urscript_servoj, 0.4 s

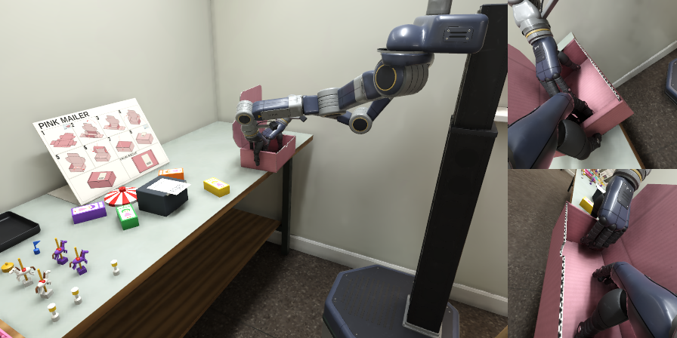R joints 4 38 -13 58 43 -74 -63, 584 -71 793, 4 4 -100, 41 91 6, 96, tips 15 -16 120, 21 105 125, 4 104 125, -13 105 122, -28 104 103. L joints -33 66 82 53 -38 -90 -109, 566 82 812, 0 13 -99, -7 99 13, 15, tips 15 -35 123, 21 -65 125, 4 -65 124, -12 -64 121, -27 -65 109. Torso joints 573. Base. Camera -23 1152 1324, 45 -79 -41, -87 -49 -2
servoj([0.0783, 0.6636, -0.2324, 1.0197, 0.7450, -1.2969, -1.0931]) # right
rq_move(0) # right
set_thumb([0.015, -0.016, 0.120]) # right
set_index([0.021, 0.105, 0.125]) # right
set_middle([0.004, 0.104, 0.125]) # right
set_ring([-0.013, 0.105, 0.122]) # right
set_little([-0.028, 0.104, 0.103]) # right
servoj([-0.5677, 1.1537, 1.4371, 0.9206, -0.6672, -1.5702, -1.9021]) # left
rq_move(215) # left
set_thumb([0.015, -0.035, 0.123]) # left
set_index([0.021, -0.065, 0.125]) # left
set_middle([0.004, -0.065, 0.124]) # left
set_ring([-0.012, -0.064, 0.121]) # left
set_little([-0.027, -0.065, 0.109]) # left
set_torso([0.573])
set_base([0.000, 0.000, 0.0000])

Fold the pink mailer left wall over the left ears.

servoj([0.0685, 0.6732, -0.2477, 0.9675, 0.7109, -1.2979, -1.0800]) # right
rq_move(14) # right
set_thumb([0.016, -0.014, 0.121]) # right
set_middle([0.004, 0.093, 0.129]) # right
set_ring([-0.013, 0.106, 0.122]) # right
servoj([-0.5613, 1.1559, 1.4337, 0.9118, -0.6706, -1.5681, -1.8966]) # left
rq_move(255) # left
set_thumb([0.018, -0.058, 0.114]) # left
set_index([0.020, -0.049, 0.120]) # left
set_middle([0.004, -0.056, 0.121]) # left
set_ring([-0.012, -0.059, 0.120]) # left
set_little([-0.027, -0.062, 0.109]) # left
set_torso([0.572])
set_base([0.000, 0.000, -0.0002])
